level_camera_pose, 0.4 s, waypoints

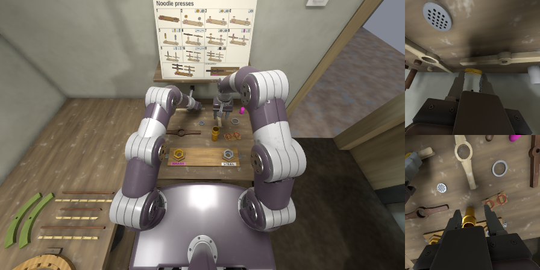R 102 597 510, 1 100 8, 100 0 -8, 54. L -33 676 675, 29 74 61, -90 -1 44, 37. Base. Head 0 57. Camera 745, 0 84 54, 100 0 0
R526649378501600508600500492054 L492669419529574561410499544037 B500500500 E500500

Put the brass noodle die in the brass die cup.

R525649378501600508600500492054 L473658386528590534422500563027 E499500
